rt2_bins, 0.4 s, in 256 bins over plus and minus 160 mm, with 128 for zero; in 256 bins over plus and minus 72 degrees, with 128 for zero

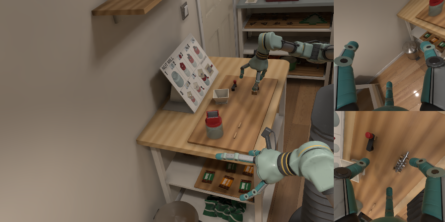R 532 -334 93, 32 0 -95, -94 7 -32, 100, tips 0 -58 147, 50 29 147, -50 29 147. L 362 432 282, 84 -13 -52, -21 -97 -9, 142, tips 0 82 147, 71 -41 147, -71 -41 147. Base. Camera 148 1037 986, 46 -67 -58, -87 -45 -18

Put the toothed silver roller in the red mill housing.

0 126 120 125 127 127 131 75 128 128 128 128 128 128 128 128 128 128 128 128 128 128 128 0 128 128 128 128 128 128 128 128 128 128 128 128
